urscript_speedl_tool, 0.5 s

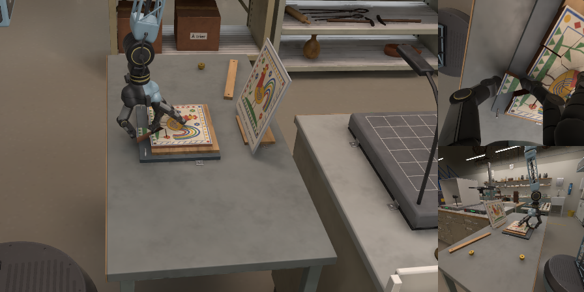R -172 972 1429, 3 100 1, 88 -3 48, 37, tips 0 -31 176, 30 126 155, 0 29 178, -30 126 155. Base. Camera 1013, 4 58 81, 100 -7 0

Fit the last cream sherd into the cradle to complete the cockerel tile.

speedl(in_tool([0.000, 0.000, 0.000, 0.00, 0.00, 0.00]), a=5)
rq_move(174)
set_thumb([0.000, -0.008, 0.005])
set_index([0.000, 0.000, 0.000])
set_middle([0.000, 0.045, 0.005])
set_ring([0.000, 0.000, 0.000])
set_base([0.000, 0.000, 0.000])
